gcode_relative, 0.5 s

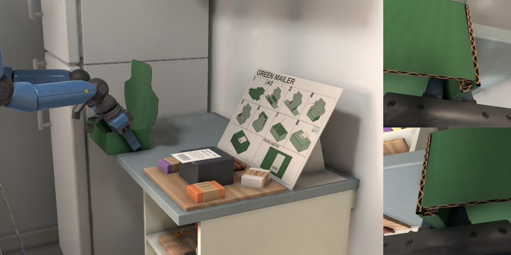R 547 -101 865, 51 -3 -86, -2 100 -5, 16. L 545 123 868, 54 5 -84, -1 100 5, 17. Base. Camera 61 -1571 1350, 41 87 -27, 90 -43 0

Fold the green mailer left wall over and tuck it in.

T1 G91 G1 X1.2 Y-0.4 Z-0.3 A0.0 B-0.3 C0.0 S7.8
T2 G91 G1 X-0.8 Y5.6 Z4.0 A0.1 B0.1 C0.2 S8.0
M100 (base) 0.0 -0.3 0.0
